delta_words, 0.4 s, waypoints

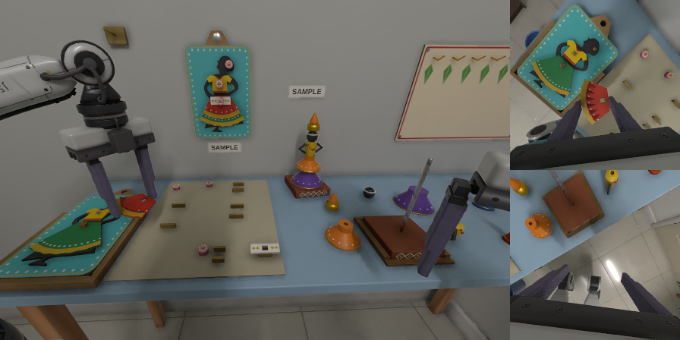R 294 240 152, 0 100 0, 81 0 -59, 128. L -258 247 355, 1 100 0, 56 -1 83, 66. Base. Head 36 26. Camera 334, 0 44 90, 100 0 0

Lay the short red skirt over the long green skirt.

R up 1 tipaway 0 L left 95 down 3 near 19 ccw 28 tipleft 1 close 1 B500500500
